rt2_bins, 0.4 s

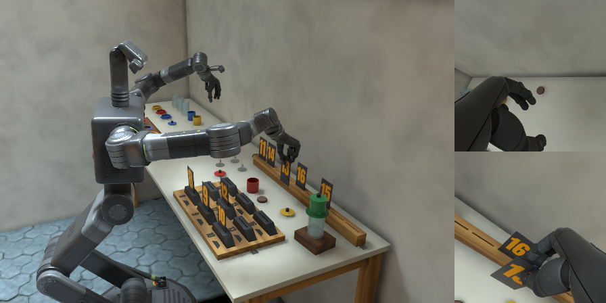R 623 -71 184, 2 0 -100, 97 24 2, 0, tips 15 38 124, 24 51 125, 6 51 125, -9 40 59, -21 39 54. L 424 499 290, 0 0 -100, -57 -82 0, 49, tips 15 -15 125, 24 -79 126, 6 -78 125, -10 -40 66, -21 -39 60. Base. Camera 137 -1449 850, 16 90 -40, 98 -18 -1

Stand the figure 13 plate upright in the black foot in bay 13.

0 82 71 128 128 125 127 254 128 128 128 128 128 128 128 128 128 127 129 126 128 129 126 128 128 128 128 128 128 126 128 128 128 128 128 128 128 128 128 128 128 128 128 128 128 128 128 128
